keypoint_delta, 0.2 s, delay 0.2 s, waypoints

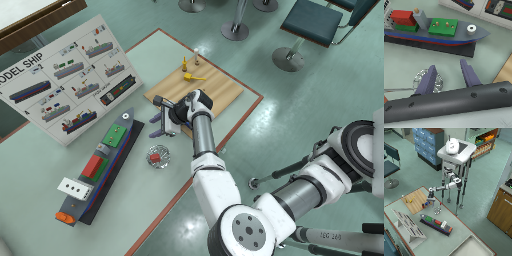R -121 638 291, -71 70 -5, -7 0 100, 49. Base. Camera 1625, 3 91 42, 100 -3 0

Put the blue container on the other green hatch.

R528509500491501527513501527 B499500500
